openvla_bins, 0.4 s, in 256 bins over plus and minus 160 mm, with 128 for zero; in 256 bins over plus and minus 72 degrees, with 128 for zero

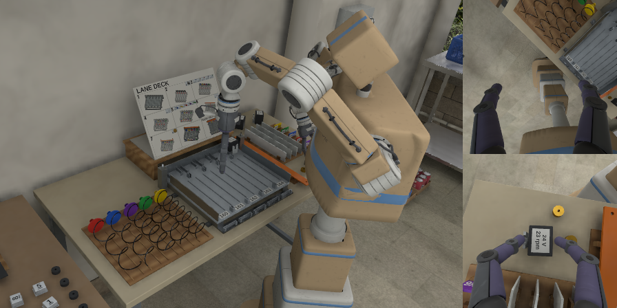R 373 0 1973, 31 92 23, -63 38 -68, 50, tips 0 -34 146, 0 33 146. L -22 -1 1226, -9 83 55, 3 -55 84, 126, tips 0 75 146, 0 -74 147. Base. Camera 1105, 9 -83 -55

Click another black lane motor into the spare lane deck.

128 129 129 128 128 128 90 128 132 128 128 124 128 128 128 128 128 128 128 255 128 128 128 128 128 128 128 128 128
